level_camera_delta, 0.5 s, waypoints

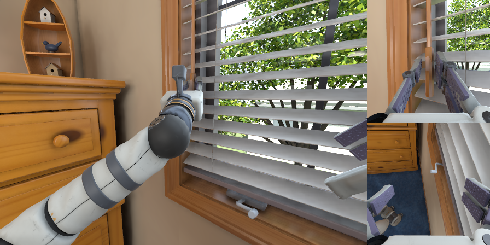R 206 90 199, -38 73 57, 75 -12 65, 120. L 23 -25 456, 20 -39 90, 98 0 -22, 26. Camera 1220, 0 17 99, 100 0 0

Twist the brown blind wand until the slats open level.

R500500500500500500500 L503500500500460500486
